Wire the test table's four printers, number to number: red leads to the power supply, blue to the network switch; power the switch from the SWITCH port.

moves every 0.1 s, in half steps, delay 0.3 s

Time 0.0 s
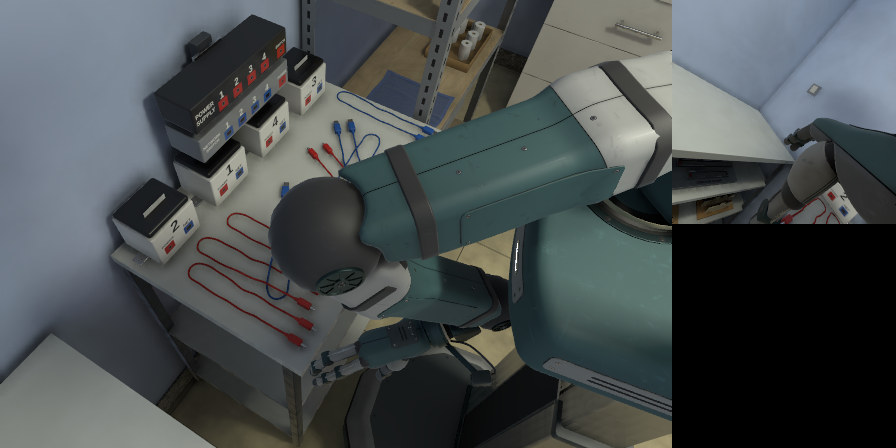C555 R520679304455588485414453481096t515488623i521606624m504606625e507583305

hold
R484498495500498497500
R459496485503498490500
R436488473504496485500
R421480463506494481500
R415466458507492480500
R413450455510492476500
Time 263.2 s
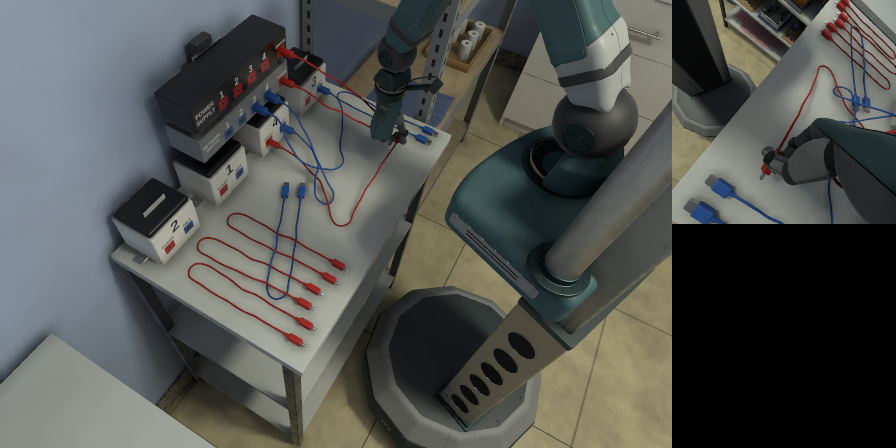C555 R549694449538580547450560438000t544552614i520546620m505540564e568554421

hold
R500488497500494500500
R501472492500488500500
R501448482500480500500
R501426474501472502500
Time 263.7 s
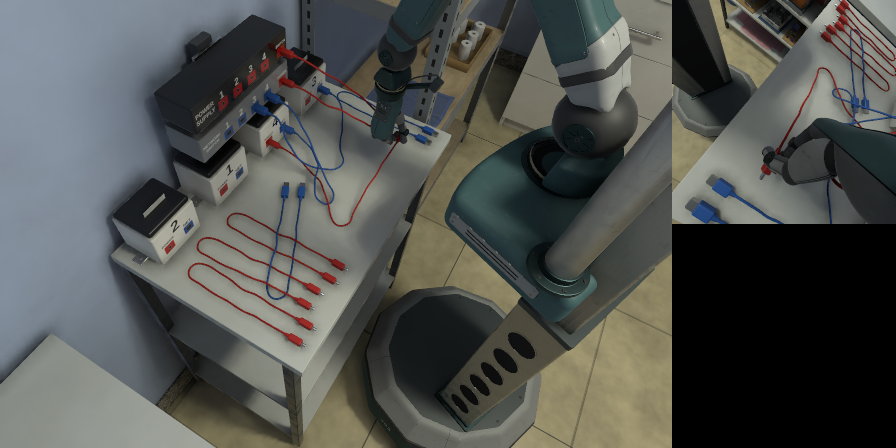C555 R549693448537580547450560438000t544552614i520546620m505540564e568554420

R502414472501466502500
R500410470500464500500
R493414463500458500500
R483420456500452500500
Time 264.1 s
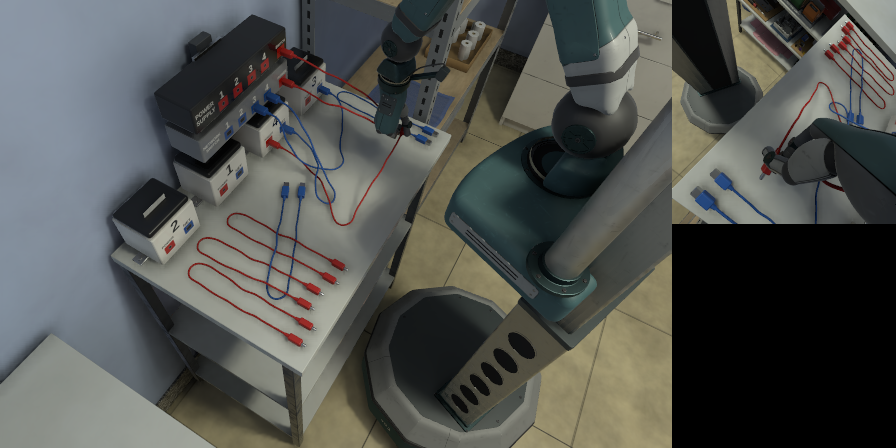C555 R549683445530580552459560432000t544552614i520546620m505540564e574547412

R476426446500446500500
R469428444500442500500
R462434444500440500500
R457440447501438502500
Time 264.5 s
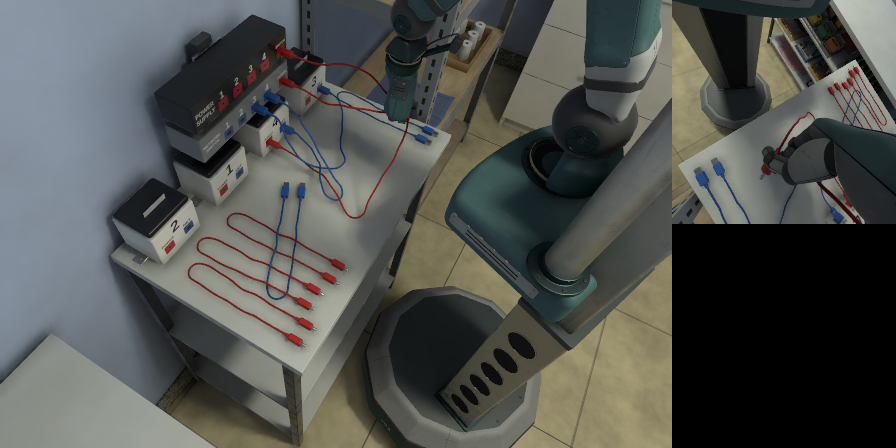C555 R547665438513579559481561423000t544552614i520546620m505540564e588538398

R444450454501438502500
R433460460501436502500
R428468466503438500500
R427474474503442500500
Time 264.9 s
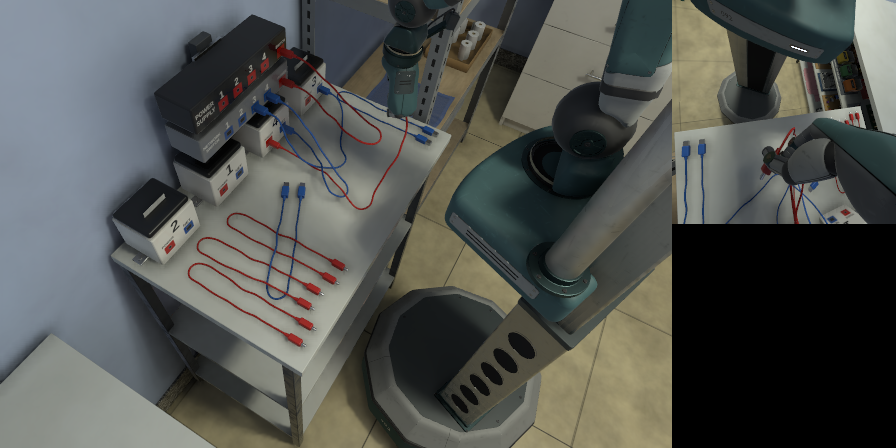C555 R539652426486579560514561422000t544552614i520546620m505540564e599535388

R425480493501452502500
R423488514501464502500
R423496534501472502500
R423500544501478502500
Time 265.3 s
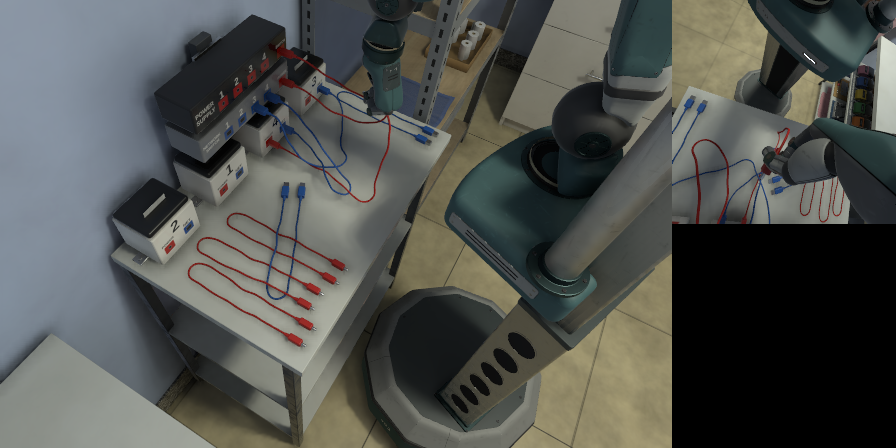C555 R526645419464578551542563434000t544552614i520546620m505540564e598535387

R427502549501482502500
R429506549501486502500
R434512546
R440516544501500502500
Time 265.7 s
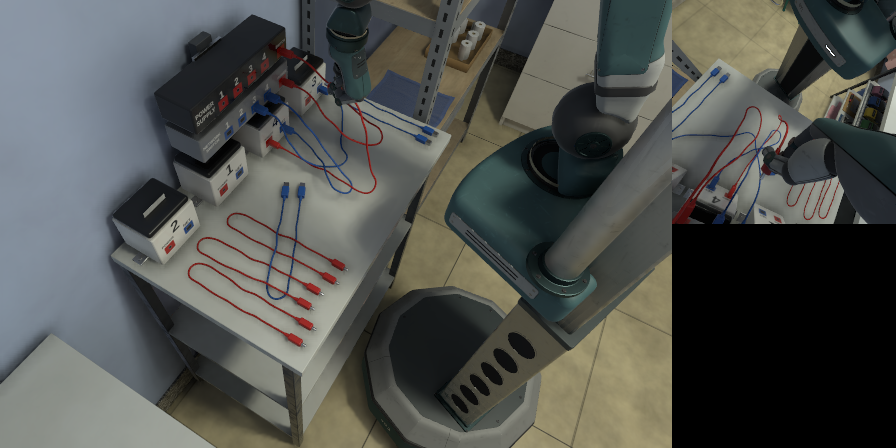C555 R509643422452577541557563448000t544552614i520546620m505540564e586537391

R445518540501504502500
R450516537
R460512529501502502500
R469508522
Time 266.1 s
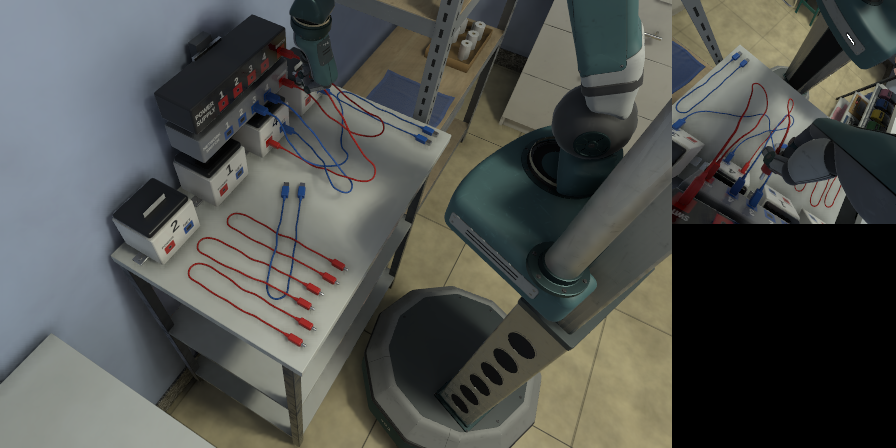C555 R495644431448577537561564453000t544552614i520546620m505540564e573543396

R482504513
R492500506500502500500
R498500501
hold
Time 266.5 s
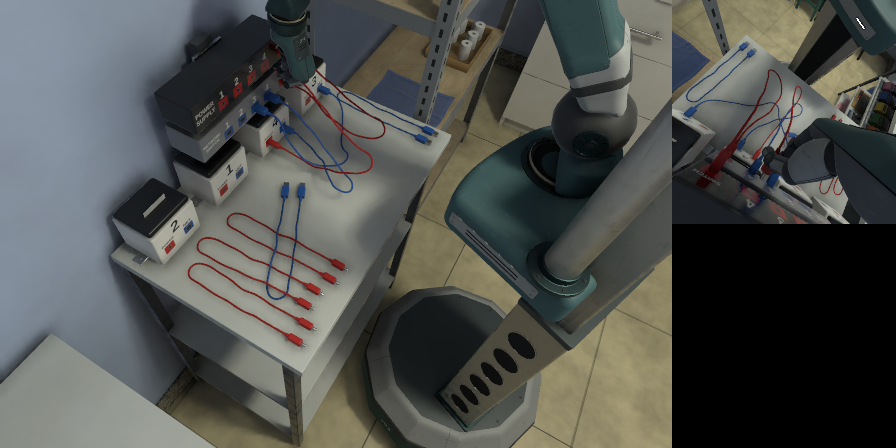C555 R484648438449577538560564452000t544552614i520546620m505540564e565548401

hold
hold
hold
hold
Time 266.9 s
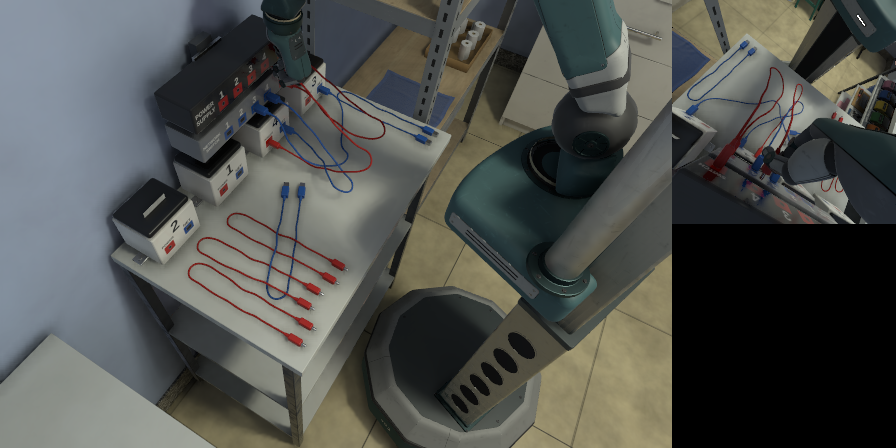C555 R483648439449577539560564451000t544552614i520546620m505540564e564549401

R494500505
R486500508
R484500509
R488500507
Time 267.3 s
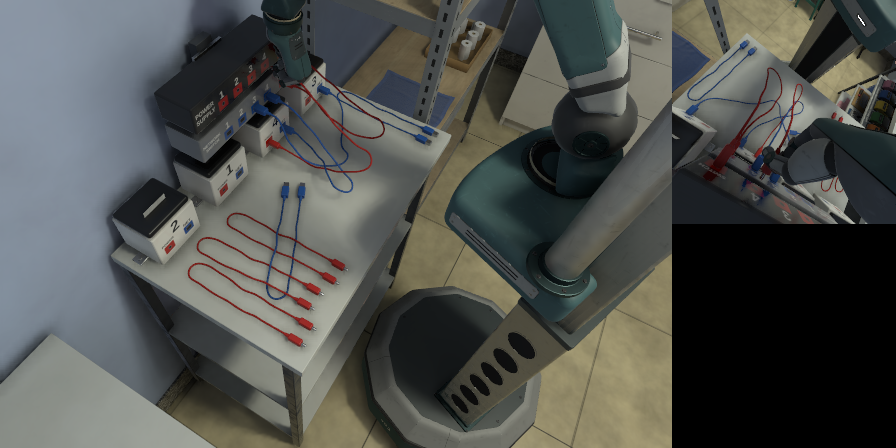C555 R483648439449577539560564451000t544552614i520546620m505540564e564549401

R490500507
R489502508
R487502509
R484502509
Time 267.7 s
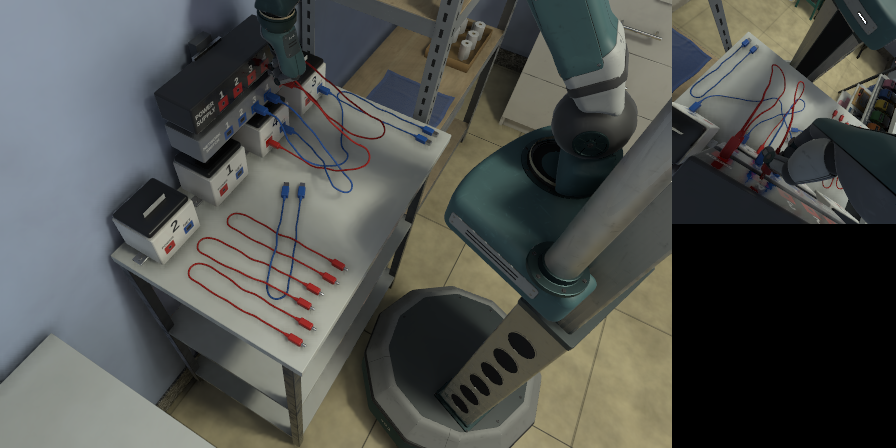C555 R480648440449577539560564451000t544553614i520546620m505540564e562551402

R484504509
R483506510
R484506512
R485506511500498500500
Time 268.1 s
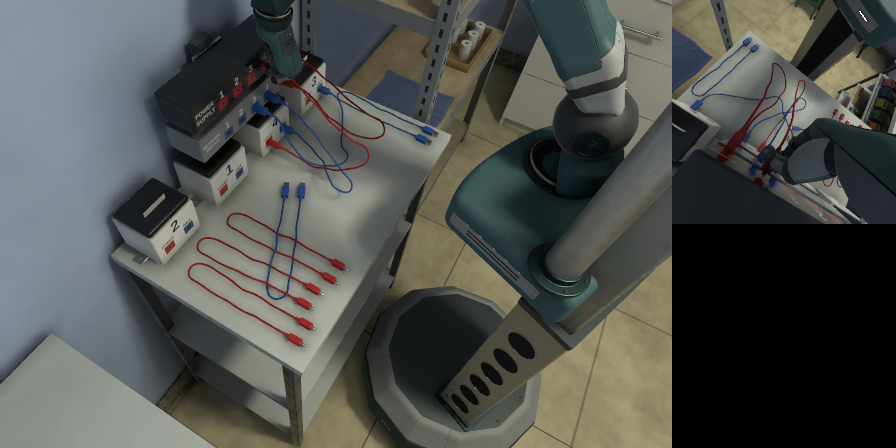C555 R479648441450577539560564451000t544554613i520548621m505540564e560552403

hold
R487504509
hold
R489506508
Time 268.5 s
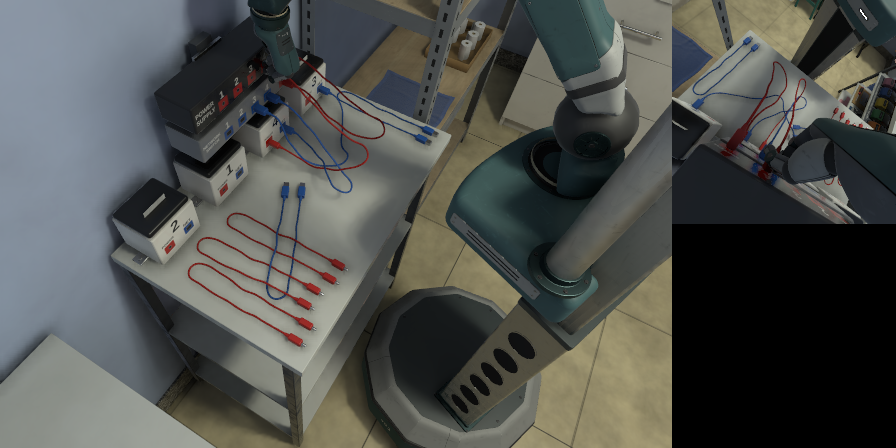C555 R477648442450577539560564451000t544555612i520548621m505540564e559553403

R495504504
R500502500
R502502499
hold
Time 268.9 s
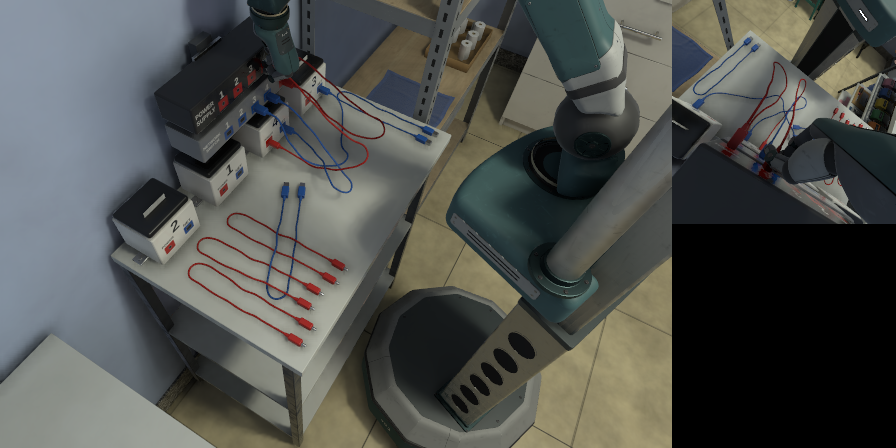C555 R477648442450577539560564451000t544555612i520549621m505540564e559553403

hold
hold
hold
Rt510494500i500497499
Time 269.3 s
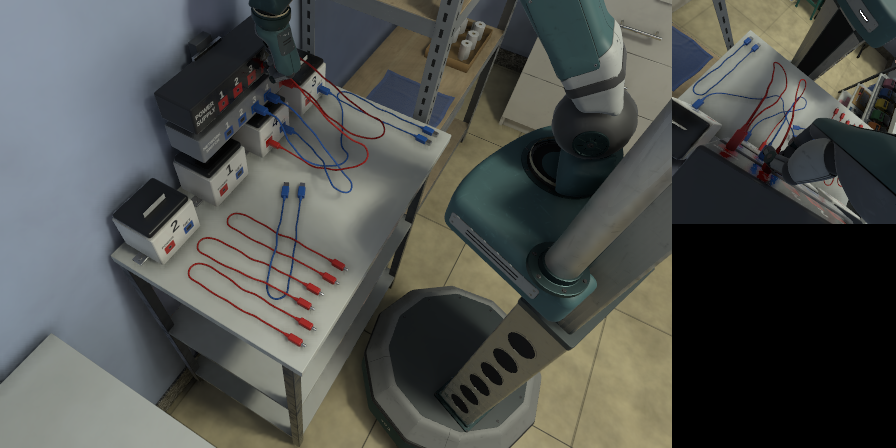C555 R478648442449577539560564451000t544553613i520548621m505540564e560552403

Rt510491502
Rt504490505
Rt506498501
Rt509505495
Rt509507493i500498499
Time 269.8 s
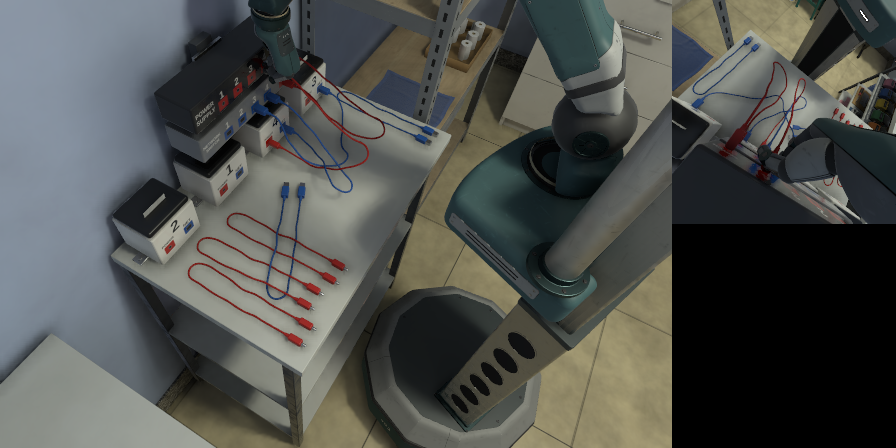C555 R478648441449577539560564452000t552547615i520546620m505540564e560552403

Rt506506494
Rt502503497
hold
hold
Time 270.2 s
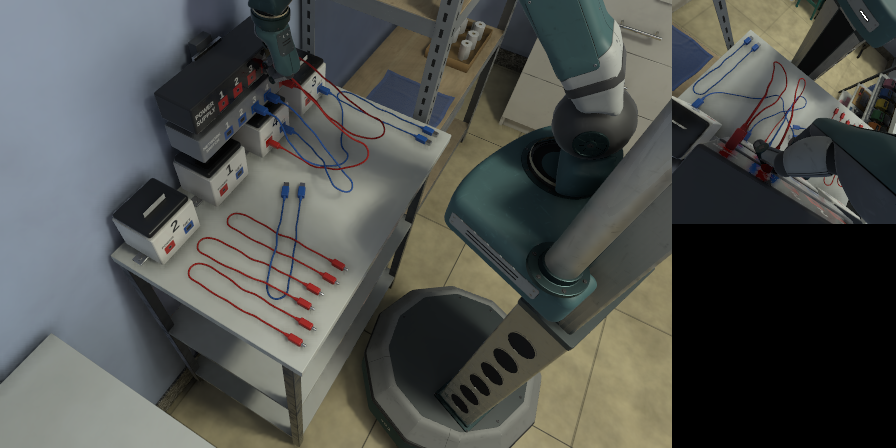C555 R478648441449577539560564452000t561550611i520546620m505540564e560552403

R502496499i500498499
R506494495
R515484487
R524476472i500498499
R529474449499500498500t499500501
R530482426496504495500t495500503
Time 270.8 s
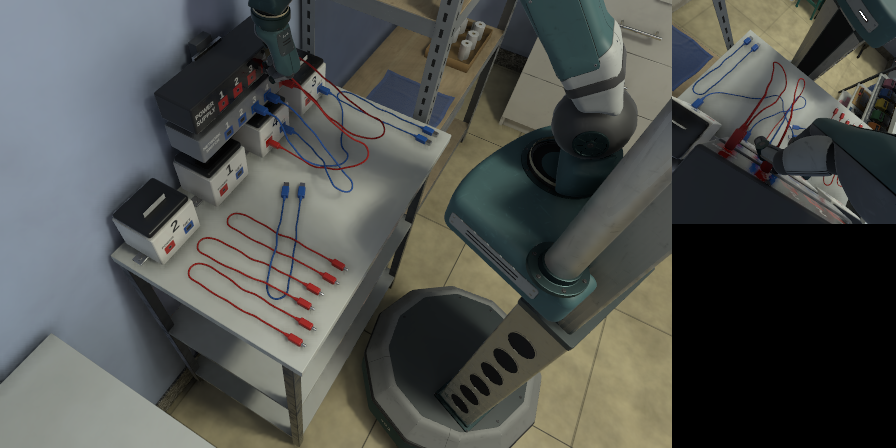C555 R478648441449577539560564452000t562552609i520546620m505540564e560552403

R526496407498508494500t493500504
R521514400498512494500t493501504
R515540402499516496500t495501502
R511562410499520496500
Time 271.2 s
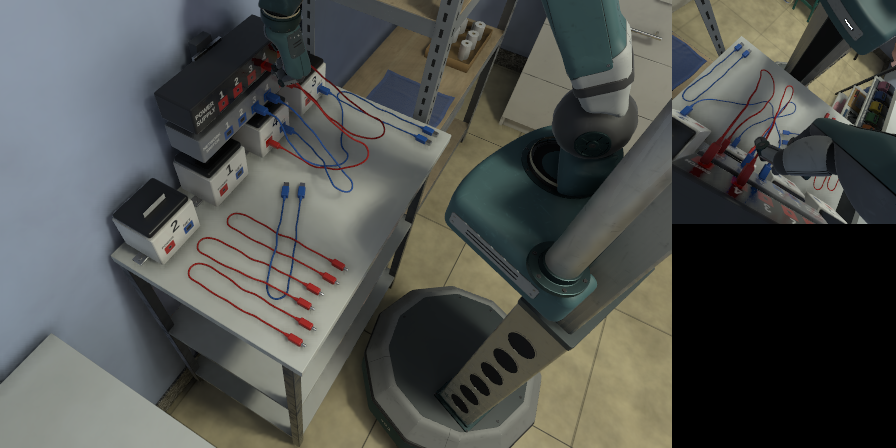C555 R483643434450577539560563451000t561552609i520544619m505540564e566547398

R508578420499524498500t498500500
R506588426500526500500
R501596440500530500500
R494600455500534500500
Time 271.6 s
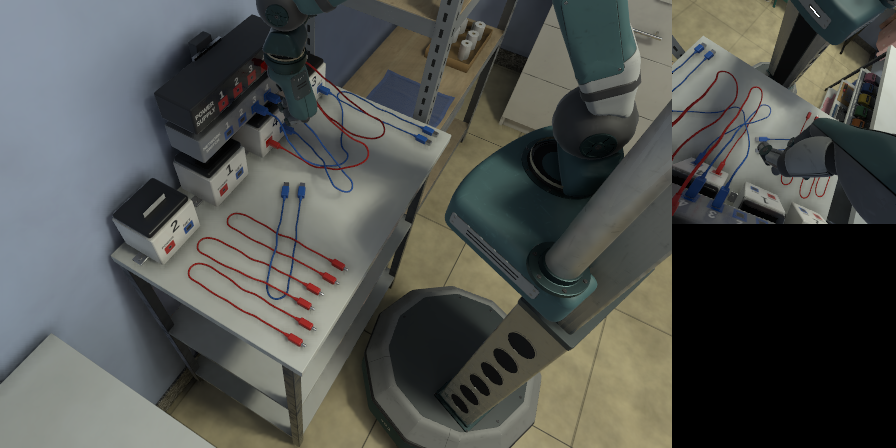C555 R488650412457580543556560443000t553553614i520544619m505540564e566546391

R484600477500542500500
R474598499500550500500
R465586520500564500500
R462572533501572502500
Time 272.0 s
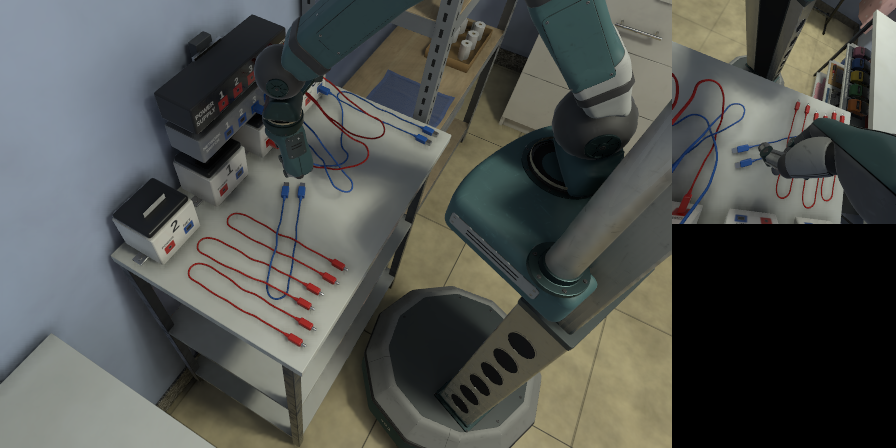C555 R489670399468580551542560432000t552553614i520544619m505540564e556552386

R468560534500564503500
R479552525500546503500
R488542514501526502500
R495532506500510500500
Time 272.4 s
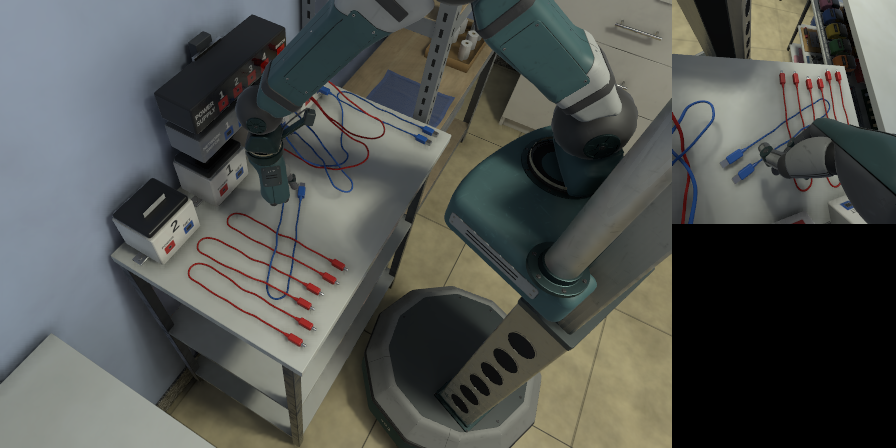C555 R483688402493580560510560421000t552553614i520544619m505540564e542566389

R498518501
R500508500
R500502500
hold
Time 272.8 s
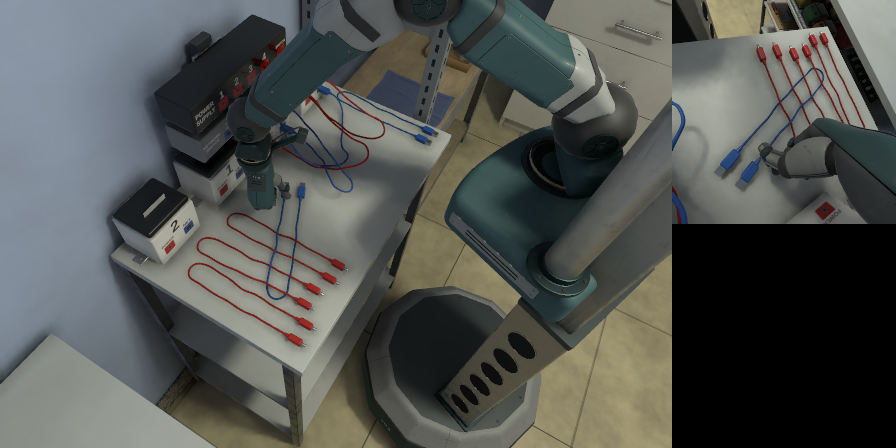C555 R480697405506580560492560421000t552553614i520544619m505540564e537574391

hold
Ri500501500
Rt504500499
hold
Rt504501499
Rt503501498
